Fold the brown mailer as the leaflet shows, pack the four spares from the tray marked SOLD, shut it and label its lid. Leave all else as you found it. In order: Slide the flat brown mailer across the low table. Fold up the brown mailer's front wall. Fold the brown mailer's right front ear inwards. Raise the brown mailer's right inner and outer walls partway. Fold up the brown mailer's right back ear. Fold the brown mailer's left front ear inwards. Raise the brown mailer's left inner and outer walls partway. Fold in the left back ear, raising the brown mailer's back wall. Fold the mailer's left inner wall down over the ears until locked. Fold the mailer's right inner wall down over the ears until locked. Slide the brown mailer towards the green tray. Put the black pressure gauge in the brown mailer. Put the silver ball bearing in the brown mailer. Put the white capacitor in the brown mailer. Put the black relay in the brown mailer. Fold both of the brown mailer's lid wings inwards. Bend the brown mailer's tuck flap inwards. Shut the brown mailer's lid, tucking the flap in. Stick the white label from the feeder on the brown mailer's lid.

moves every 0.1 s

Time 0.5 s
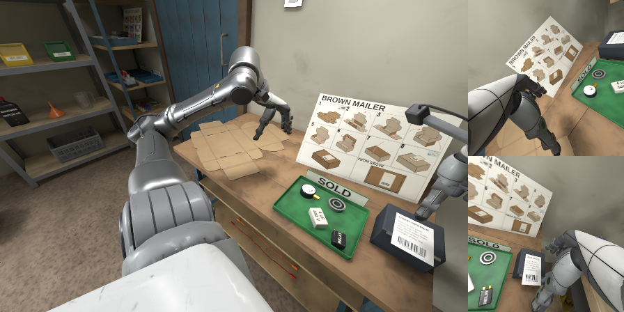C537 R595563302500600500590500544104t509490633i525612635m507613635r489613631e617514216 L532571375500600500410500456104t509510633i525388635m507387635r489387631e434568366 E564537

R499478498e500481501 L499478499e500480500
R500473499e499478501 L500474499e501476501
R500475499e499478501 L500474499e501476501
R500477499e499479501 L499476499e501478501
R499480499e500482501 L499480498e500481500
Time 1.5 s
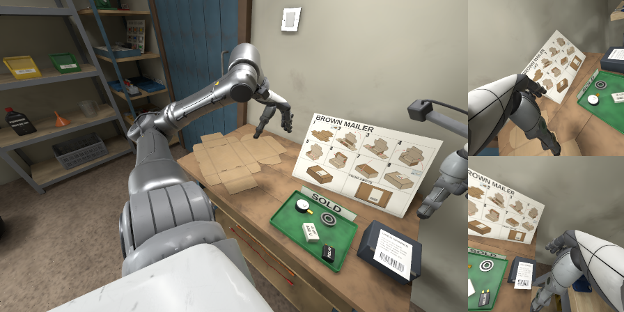C537 R595562302500600500590500544104t509490633i525612635m507613635r489613631e617513215 L532569375500600500410500456104t509510633i525388635m507387635r489387631e435567366 E564537

R500478499e500480501 L500478499e500479500
R500479498e500480501 L500479499e500479500
R499479498e500481501 L499479498e500480500
R499480499e500481501 L499479498e500480500
R499480499e500481502 L499479499e500480500
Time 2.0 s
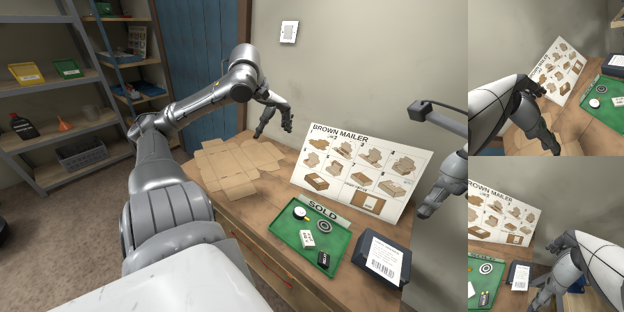C537 R595562302500600500590500544104t509490633i525612635m507613635r489613631e617513215 L532570375500600500410500456104t509510633i525388635m507387635r489387631e435567366 E564537

R500477498e500480501 L500477499e500478500
R500477498e500480501 L500477498e500478500
R499479498e500480501 L499479498e500480500
R499483499e500482502 L499483499e499483499
R499488499e501487502 L499488499e499487499
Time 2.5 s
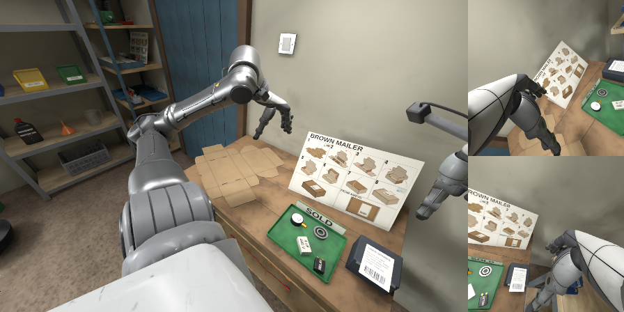C537 R595563302500600500590500544104t509490633i525612635m507613635r489613631e617513215 L532571375500600500410500456104t509510633i525388635m507387635r489387631e434567366 E564537

hold
hold
hold
L500497498
hold
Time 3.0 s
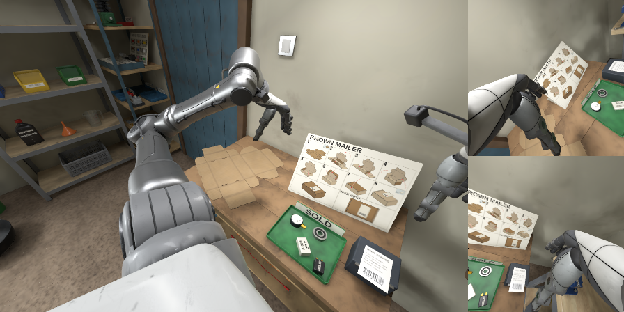C537 R595564302500600500590500544104t509490633i525612635m507613635r489613631e617513215 L532571375500600500410500456104t509510633i525388635m507387635r489387631e434567365 E564537

hold
B499502501
B497508504
R499498499 B494516508
B492524512
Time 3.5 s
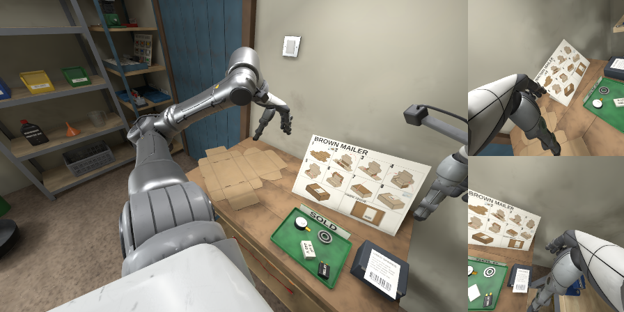C537 R595563302500600500590500544104t509490633i525612635m507613635r489613631e617513215 L532571375500600500410500456104t509510633i525388635m507387635r489387631e435567366 E564537

B489531516
B486537519
B484543522
B482548525
B481552527
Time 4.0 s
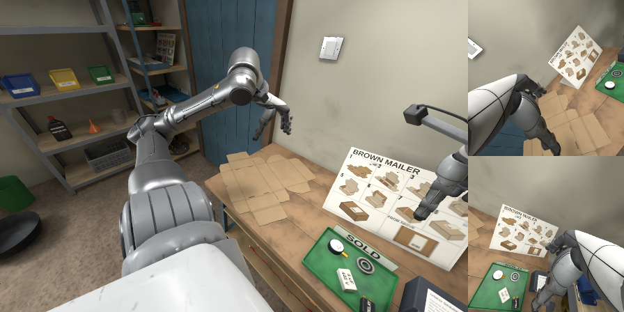C537 R595563302500600500590500544104t509490633i525612635m507613635r489613631e619513213 L532571375500600500410500456104t509510633i525388635m507387635r489387631e437567364 E564537

B479555528
B478558530
B477560531
B477561532
B477561532
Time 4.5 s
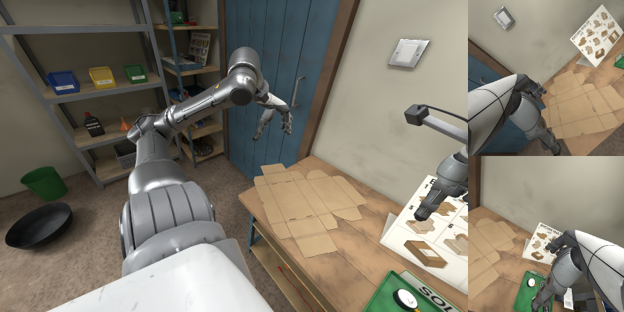C537 R595563302500600500590500544104t509490633i525612635m507613635r489613631e620513211 L532571375500600500410500456104t509510633i525388635m507387635r489387631e439567363 E564537

B477561532
B477559530
B479555529
B481552527
B482548524
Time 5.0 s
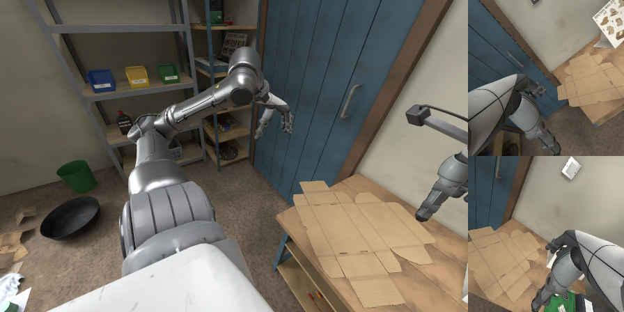C537 R595563301500600500590500544104t509490633i525612635m507613635r489613631e620513212 L533571374500600500410500456104t509510633i525388635m507387635r489387631e438567364 E564537

B484542522
B486536519
B489530516
B492523512
B495516508
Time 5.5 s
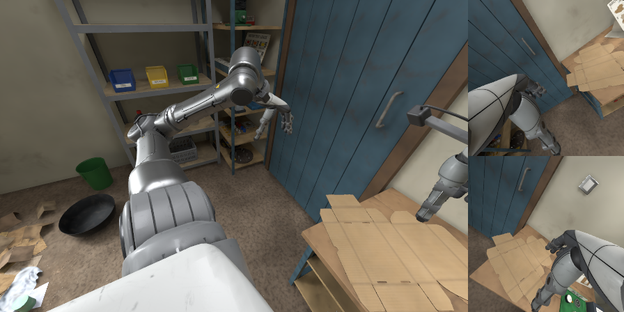C537 R596563301500600500590500544104t509490633i525612635m507613635r489613631e619513213 L533571374500600499410500456104t509510633i525388635m507387635r489387631e436567365 E564537

B497509504
hold
hold
hold
hold
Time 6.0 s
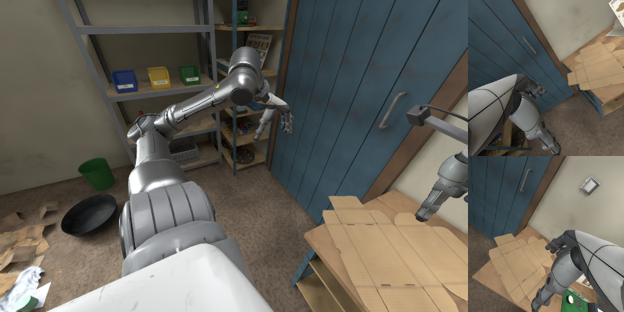C537 R595563302500600500590500544104t509490633i525612635m507613635r489613631e617513216 L532571375500600500410500456104t509510633i525388635m507387635r489387631e434567366 E564537

hold
hold
hold
L500498498
hold
